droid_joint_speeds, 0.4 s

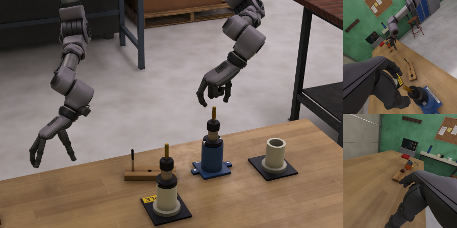R joints 10 -11 76 133 53 -97, 562 -152 124, 36 9 -93, 49 -86 10, 96, tips 15 -12 123, 26 105 124, 5 106 125, -16 106 122, -40 102 103. L joints -5 41 113 72 -81 -55, 393 335 265, 1 1 -100, -33 95 0, 57, tips 15 -11 124, 24 -83 125, 5 -83 125, -11 -40 66, -27 -38 59. Torso joints 743. Camera 2002 294 1112, -87 -5 -49, -6 100 0

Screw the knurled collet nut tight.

[0.00, 0.00, 0.00, 0.00, 0.00, 0.00, 0.00, 0.000, 0.000, 0.000, 0.000, 0.000, 0.000, 0.000, 0.000, 0.000, 0.000, 0.000, 0.000, 0.000, 0.000, 0.000, -0.93, 0.89, 0.76, -0.17, 1.25, 0.46, 0.33, 0.000, 0.007, 0.000, 0.001, -0.006, 0.000, 0.000, -0.005, 0.000, 0.000, 0.000, 0.000, 0.000, 0.000, 0.000, 0.000]
